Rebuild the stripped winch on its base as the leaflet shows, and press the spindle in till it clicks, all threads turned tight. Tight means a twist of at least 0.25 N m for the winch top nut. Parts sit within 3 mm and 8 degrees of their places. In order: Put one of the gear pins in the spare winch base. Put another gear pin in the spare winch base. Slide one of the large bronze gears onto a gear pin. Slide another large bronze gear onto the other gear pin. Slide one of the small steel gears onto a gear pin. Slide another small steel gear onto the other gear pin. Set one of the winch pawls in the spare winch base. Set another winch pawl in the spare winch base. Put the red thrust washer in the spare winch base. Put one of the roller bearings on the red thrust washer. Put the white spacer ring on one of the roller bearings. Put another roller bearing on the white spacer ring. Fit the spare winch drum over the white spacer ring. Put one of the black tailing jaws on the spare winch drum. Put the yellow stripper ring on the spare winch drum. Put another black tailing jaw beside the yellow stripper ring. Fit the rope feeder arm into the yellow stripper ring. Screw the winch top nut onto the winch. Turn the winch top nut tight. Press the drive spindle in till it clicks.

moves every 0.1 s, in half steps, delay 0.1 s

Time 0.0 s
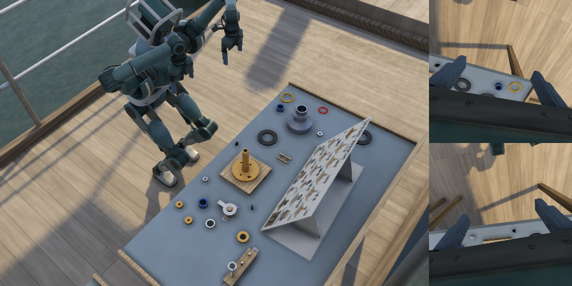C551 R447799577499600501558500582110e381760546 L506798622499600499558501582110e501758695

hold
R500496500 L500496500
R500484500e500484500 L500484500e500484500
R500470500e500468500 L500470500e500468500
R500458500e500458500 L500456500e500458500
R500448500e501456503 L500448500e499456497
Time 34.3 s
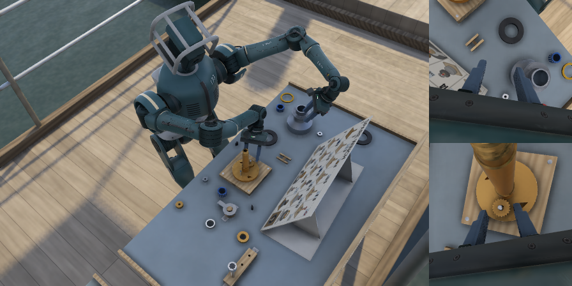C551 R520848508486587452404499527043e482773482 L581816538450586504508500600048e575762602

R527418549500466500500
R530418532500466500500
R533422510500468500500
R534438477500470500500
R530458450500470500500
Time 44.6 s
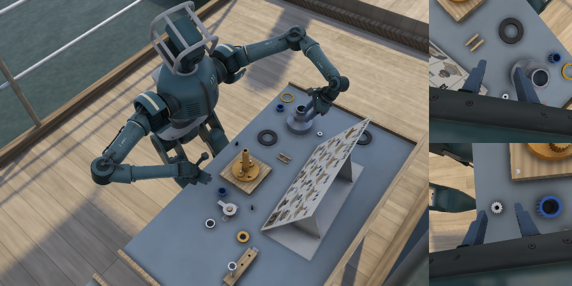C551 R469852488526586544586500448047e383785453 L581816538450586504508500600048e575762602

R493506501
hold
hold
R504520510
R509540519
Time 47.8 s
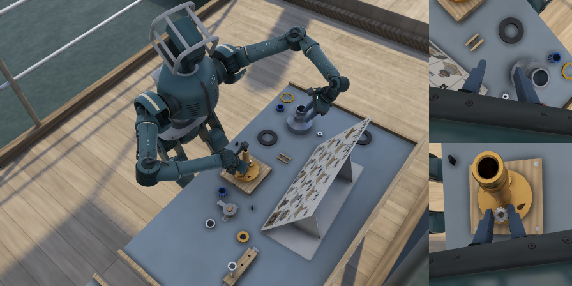C551 R509844494524587544587501450024e426780446 L581816538450587504508500600048e575762602

hold
hold
R498514499
R496526498
R498528499
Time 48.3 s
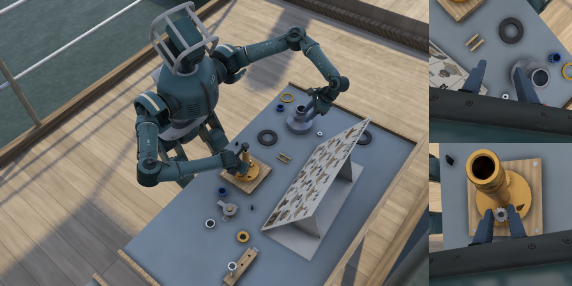C551 R509846494524587544587501450024e427780446 L581816538450586504508500600048e575762602

R498522499
R499522502e506502501
R500520500
R500512500
hold
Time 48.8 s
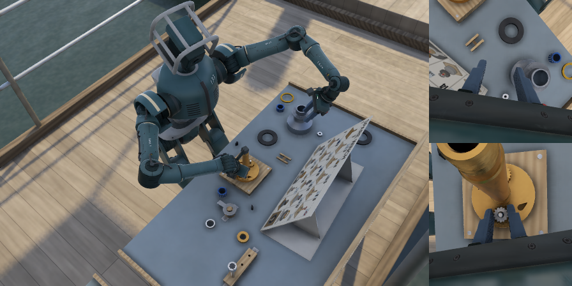C551 R509852494524586544587501450024e428782446 L581816538450586504508500600048e575762602

hold
R498504499500500500510
hold
hold
hold
hold
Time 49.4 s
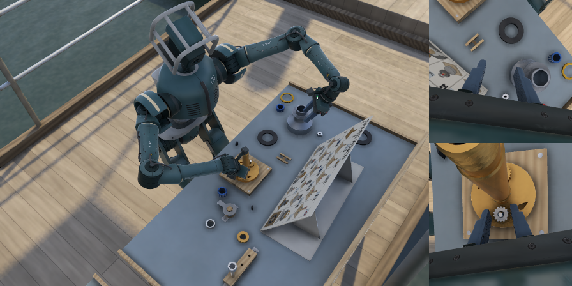C551 R509852494524586544587501450034e428783446 L581816538450586504508500600048e575762602

hold
R496482490 L512514507500492500500
R489464480 L527528514500482500500
R478458475 L535540519500476500500e509532525
R462462471500500500497 L541546522500472500500e509538530
R441468460 L544552523500470500500e506538531
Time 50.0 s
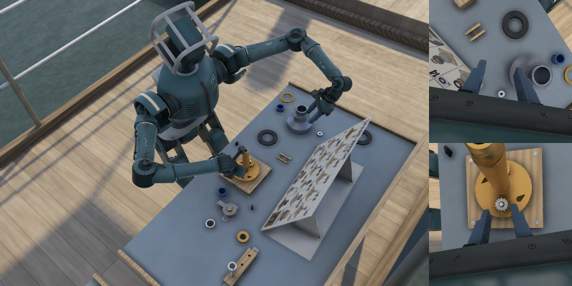C551 R505845489525586544587501450034e423781446 L587823541450586497494500600048e576766605

R422472454 L543554522500468500500e505538530
R413476450500502500500 L542554524500468500500e503534528
R410480451 L544554525501468498500
R409484453 L544558523501468498500
R409486453 L541558522498468499500
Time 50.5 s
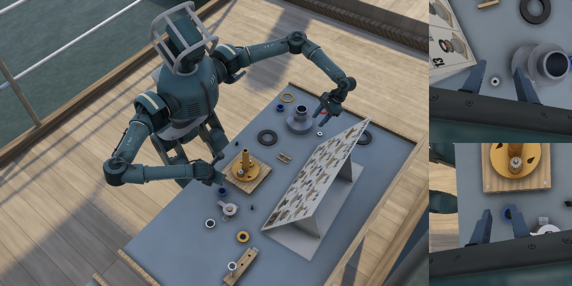C551 R483838477526586544586500449031e397780448 L599838548453587483464499593048e577775613

R411488453 L537556520498470499500
R416492458 L534554517501472498500
R435502470 L526552511501474498500
R458510482499502502500 L515544506500480500500
R479508493 L507524503500488500500e498516510
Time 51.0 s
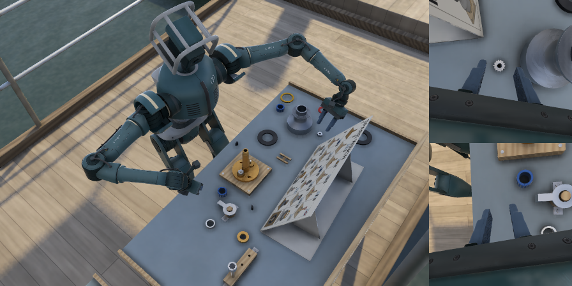C551 R462836467526586544586500449031e375785457 L607853553460587471441499581048e577782616

hold
L500500500
hold
L498504499
L491522496
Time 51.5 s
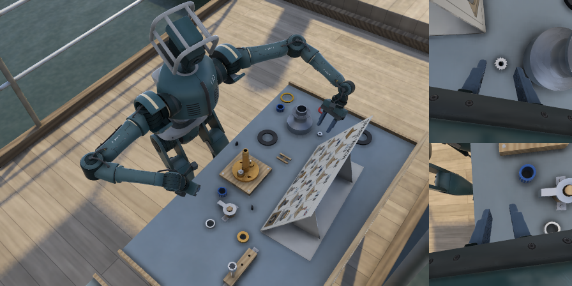C551 R461837466526586543586500448031e373786459 L608855553461587470438499578048e577784618

L483540493
L482542490
L485534489
L490520493
hold
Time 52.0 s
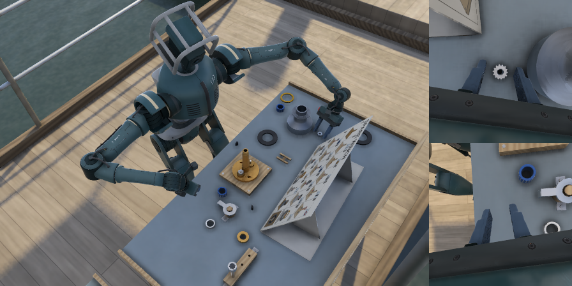C551 R461837466526586543586500448031e373786459 L604864551461587470438499579048e577787616

hold
L502500501500500500467
hold
hold
hold
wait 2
